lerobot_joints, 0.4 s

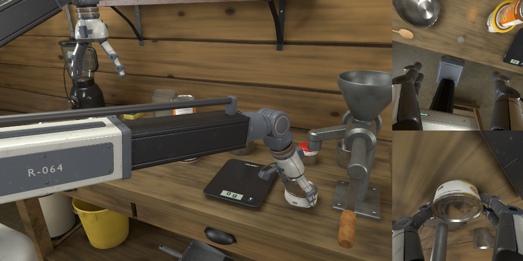R joints 30 82 244 -7 -58 -72, 695 -571 27, 30 -29 -91, 71 71 1, 78, tips 0 -49 146, 12 46 147, -12 45 147. L joints -17 113 198 0 -113 119, 595 2 342, 0 0 -100, 21 -98 0, 126, tips 0 75 145, 12 -74 147, -12 -74 147. Torso joints 715. Camera -51 -664 536, 80 44 -41, 46 -89 -5
{"right_j1.pos": 29.9, "right_j2.pos": 81.8, "right_j3.pos": 244.2, "right_j4.pos": -7.1, "right_j5.pos": -57.6, "right_j6.pos": -72.2, "right_grip.pos": 62, "right_thumb_x.pos": 0.0, "right_thumb_y.pos": -49.0, "right_thumb_z.pos": 145.8, "right_index_x.pos": 11.5, "right_index_y.pos": 46.3, "right_index_z.pos": 146.8, "right_middle_x.pos": -11.5, "right_middle_y.pos": 45.4, "right_middle_z.pos": 146.9, "left_j1.pos": -17.1, "left_j2.pos": 113.1, "left_j3.pos": 197.7, "left_j4.pos": 0.1, "left_j5.pos": -113.0, "left_j6.pos": 119.2, "left_grip.pos": 100, "left_thumb_x.pos": 0.0, "left_thumb_y.pos": 75.2, "left_thumb_z.pos": 145.4, "left_index_x.pos": 11.5, "left_index_y.pos": -74.1, "left_index_z.pos": 146.5, "left_middle_x.pos": -11.5, "left_middle_y.pos": -74.1, "left_middle_z.pos": 146.5, "t1.pos": 715.0}

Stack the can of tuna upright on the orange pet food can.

{"right_j1.pos": 29.0, "right_j2.pos": 87.3, "right_j3.pos": 233.2, "right_j4.pos": -6.0, "right_j5.pos": -62.9, "right_j6.pos": -74.4, "right_grip.pos": 50, "right_thumb_x.pos": 0.0, "right_thumb_y.pos": -32.7, "right_thumb_z.pos": 144.7, "right_index_x.pos": 11.5, "right_index_y.pos": 32.5, "right_index_z.pos": 145.9, "right_middle_x.pos": -11.5, "right_middle_y.pos": 31.9, "right_middle_z.pos": 145.9, "left_j1.pos": -17.1, "left_j2.pos": 113.1, "left_j3.pos": 197.7, "left_j4.pos": 0.1, "left_j5.pos": -113.0, "left_j6.pos": 119.2, "left_grip.pos": 100, "left_thumb_x.pos": 0.0, "left_thumb_y.pos": 75.2, "left_thumb_z.pos": 145.4, "left_index_x.pos": 11.5, "left_index_y.pos": -74.1, "left_index_z.pos": 146.5, "left_middle_x.pos": -11.5, "left_middle_y.pos": -74.1, "left_middle_z.pos": 146.5, "t1.pos": 715.1}
